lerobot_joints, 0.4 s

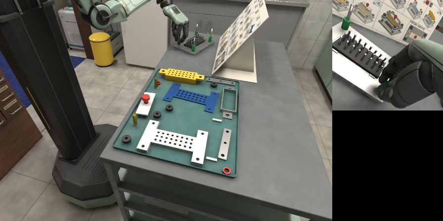R joints -63 14 93 -37 -99 75, 417 398 932, 0 1 -100, 94 -35 0, 7, tips 20 43 149, 31 69 150, 8 70 149, -13 52 68. Torso joints 768. Camera 703 -604 1370, -24 70 -68, 94 34 1
{"j1.pos": -62.9, "j2.pos": 14.0, "j3.pos": 93.1, "j4.pos": -37.0, "j5.pos": -99.3, "j6.pos": 74.5, "grip.pos": 6, "thumb_x.pos": 19.9, "thumb_y.pos": 42.8, "thumb_z.pos": 148.7, "index_x.pos": 30.7, "index_y.pos": 68.6, "index_z.pos": 149.9, "middle_x.pos": 8.5, "middle_y.pos": 69.6, "middle_z.pos": 149.4, "ring_x.pos": -13.4, "ring_y.pos": 51.9, "ring_z.pos": 67.6, "t1.pos": 768.2}

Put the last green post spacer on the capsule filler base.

{"j1.pos": -62.9, "j2.pos": 13.8, "j3.pos": 92.1, "j4.pos": -36.9, "j5.pos": -98.1, "j6.pos": 75.4, "grip.pos": 0, "thumb_x.pos": 21.4, "thumb_y.pos": 52.1, "thumb_z.pos": 146.2, "index_x.pos": 30.2, "index_y.pos": 63.1, "index_z.pos": 148.1, "middle_x.pos": 8.3, "middle_y.pos": 65.4, "middle_z.pos": 147.6, "ring_x.pos": -13.4, "ring_y.pos": 52.0, "ring_z.pos": 67.6, "t1.pos": 768.2}
